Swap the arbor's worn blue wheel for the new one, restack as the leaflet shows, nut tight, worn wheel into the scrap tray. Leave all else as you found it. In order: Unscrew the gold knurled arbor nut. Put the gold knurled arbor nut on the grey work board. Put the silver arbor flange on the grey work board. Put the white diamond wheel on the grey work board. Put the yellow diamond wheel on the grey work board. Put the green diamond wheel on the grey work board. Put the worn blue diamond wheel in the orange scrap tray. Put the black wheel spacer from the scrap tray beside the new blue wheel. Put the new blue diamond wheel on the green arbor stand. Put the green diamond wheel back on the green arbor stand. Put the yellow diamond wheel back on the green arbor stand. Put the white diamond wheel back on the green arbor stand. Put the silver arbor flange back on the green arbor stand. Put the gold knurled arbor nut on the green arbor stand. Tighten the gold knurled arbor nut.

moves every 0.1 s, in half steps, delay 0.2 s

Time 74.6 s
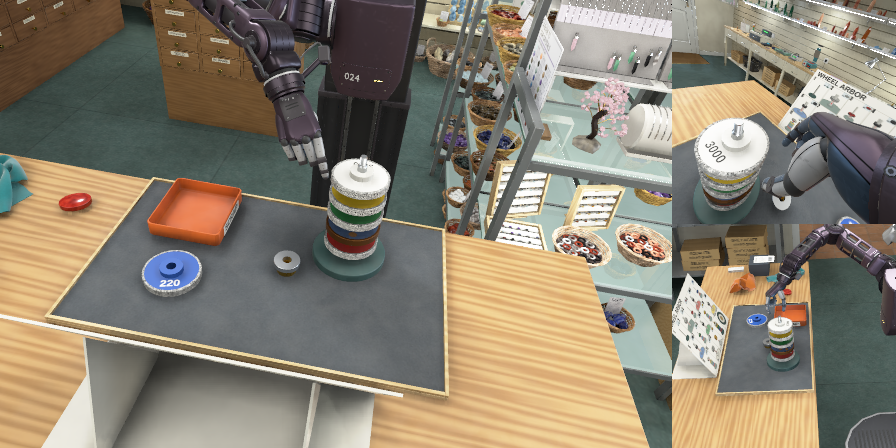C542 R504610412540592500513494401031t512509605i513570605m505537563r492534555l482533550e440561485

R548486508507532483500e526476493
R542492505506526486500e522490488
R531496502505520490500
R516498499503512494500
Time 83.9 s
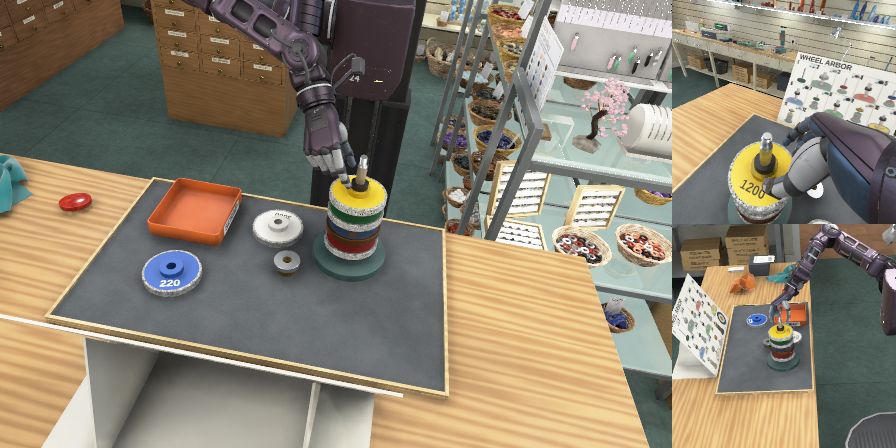C542 R515616413551586493486500401033t513508605i512570605m506537562r491534555l482533550e443564480

R523526498t500502500i500498500m499500500l501500500
R516524499t501507500i501492500m500500499r500500499l501500499
R506520500t500499500i500501500m500500501r500499500l501500500
Rt500499500r500500501
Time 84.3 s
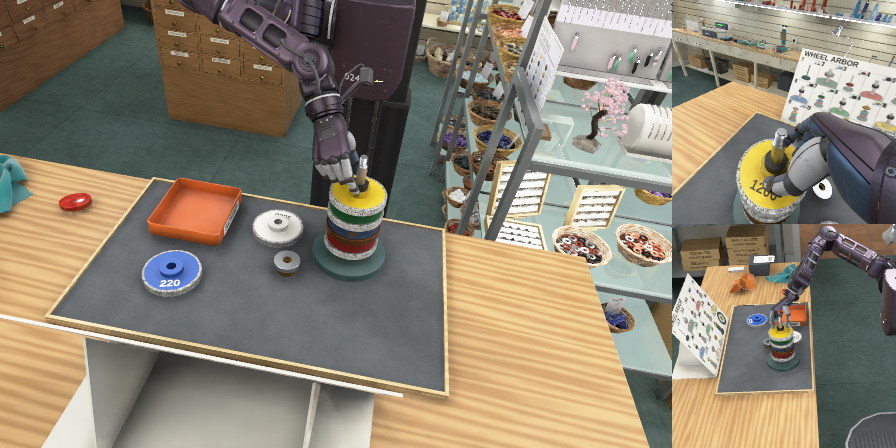C542 R520620412551586493486500401028t513511605i512567605m505537562r491534555l482533550e446567476

R503504503r500500501
Rt499504500i500496500
hold
Rt499505500
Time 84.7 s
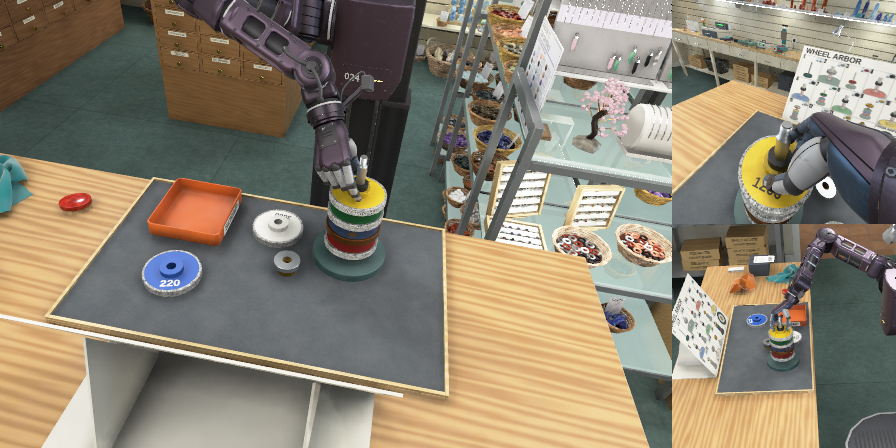C542 R520622412551586493486500401026t514512605i513566605m505537563r492534556l483533550e446568475

Rt499505500i500496500
Rt499503500i500497500
Rt500510498i501490498m500500498r500500498l500500499
Rt500517496i502483496m500500497l500500498
Rt500520495i502481495r500500497
R501502501t500520495i502481495m500500497l500500498
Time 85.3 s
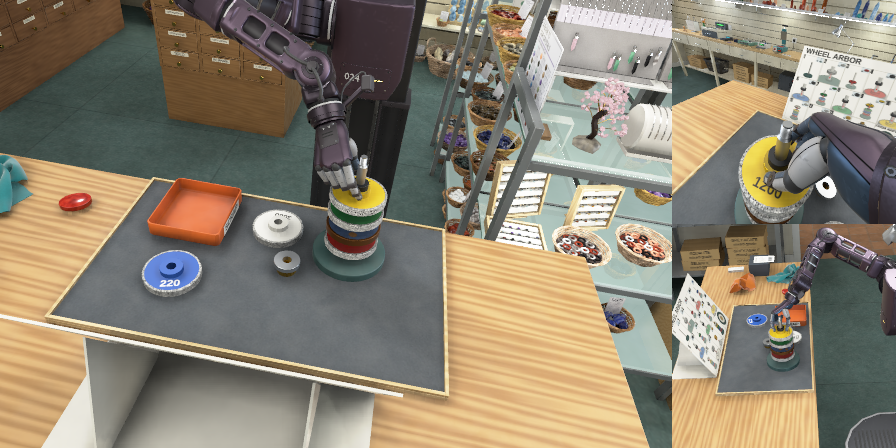C542 R520622412551586493486500401021t514516605i513562605m505537561r492534554l482533549e446568475

R501496501i502480495m500500497r500500498l501500498
R501488501r500500498
R503468500t501516496i502483496m500500497r500500498l500500498
R501444501t501514497i501485497r500500498l500500498e503464516
R501422501t502517496i502484496m500500497r500500498e505456520
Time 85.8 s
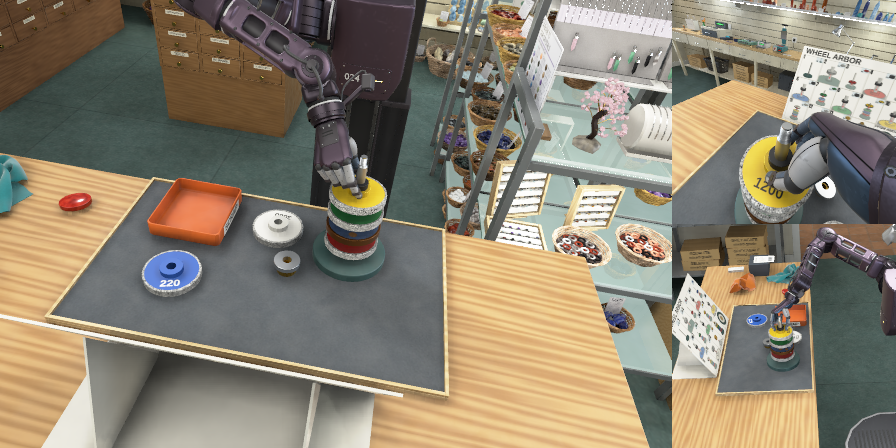C542 R520621412551586493486501401020t513517604i513562605m505537557r492534552l483533546e446568476

R501408501t502519495i502482495r500500498l500501498e504456523
R500404497t502520495i503481495m500500498r500501498e506460522
R498412491m500501498e509468516
R489436470500504500500r500501499l500501499
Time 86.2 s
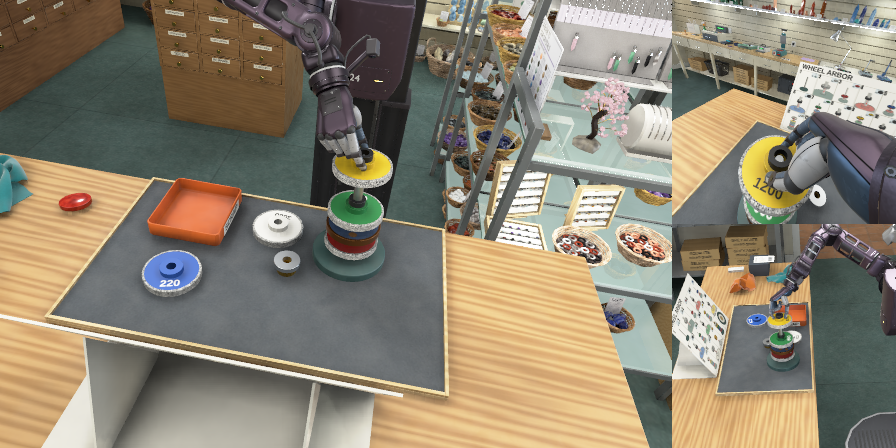C542 R520605412551586493486500401020t513516604i513561605m505537554r492533549l482534544e447560479

R479460447500510500500
R466492423500514500500
R461514412499514501500r500501499
R463546417499516501500e522534464
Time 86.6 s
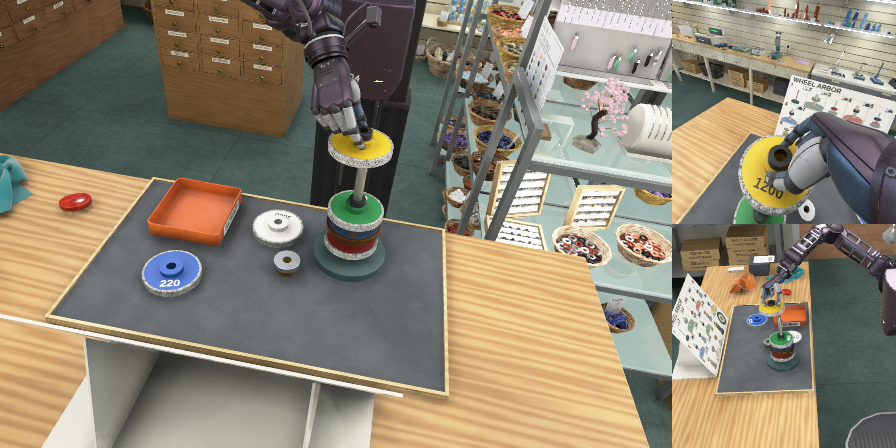C542 R516593404551586491482501402021t513517604i514561605m505538553r492534548l482535543e450556480

R470574430497518500500e520536466
R477594448497518500500e516540470
R481602458500518500500e516546470
R482604462500518500500e517550471
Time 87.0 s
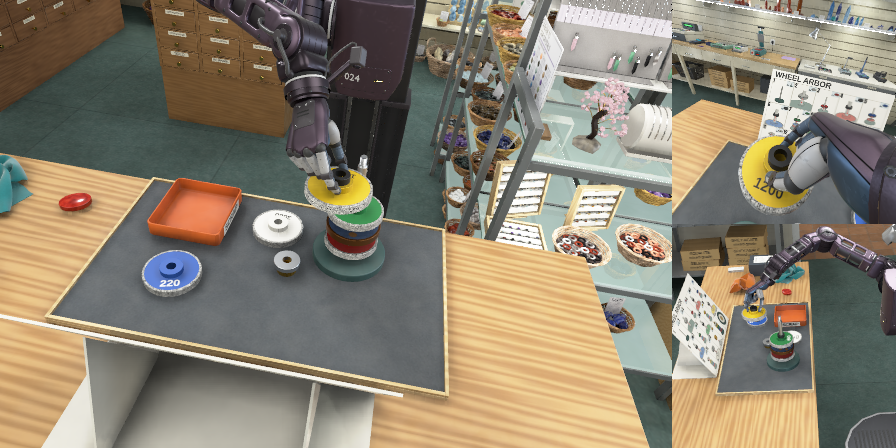C542 R509605387549586485471500404021t513517604i514561605m505538553r492535547l482535543e454563473

R485606462499518501500e521554470
R486606464499518501500e526558472
R487608468497518500500e528560472
R490610477e524566476
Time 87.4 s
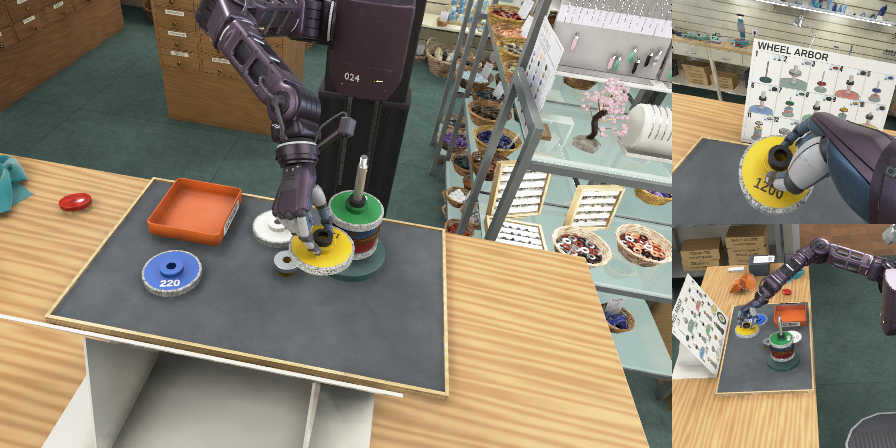C542 R505627378547586480459501409021t513517604i514561605m505538553r492535547l482535543e458574466

R494608484500504500500t503520495i501481495r499501500e521572481
R496592493e516562488
R501568499e513544494
R503542503
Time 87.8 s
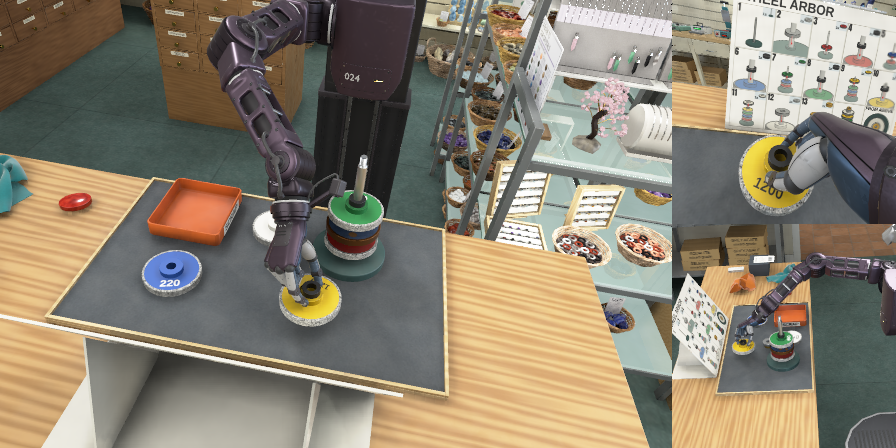C542 R502649373546586477453501412021t513517604i513561605m505538553r491536547l482535543e463587461

R503524503
R503508503
hold
hold
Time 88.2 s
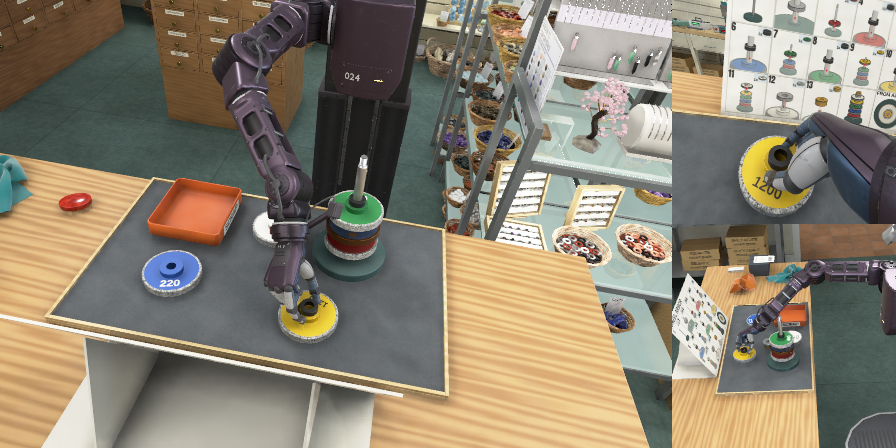C542 R502657373546586476453500412021t514516604i512561605m505538553r491536547l482535543e465594460

R501502501t501515497i502486497
Rt501505499i501495499
Rt500499500i500501500
R503502500500500500500t500497500i500504500
Rt500496500i499506500
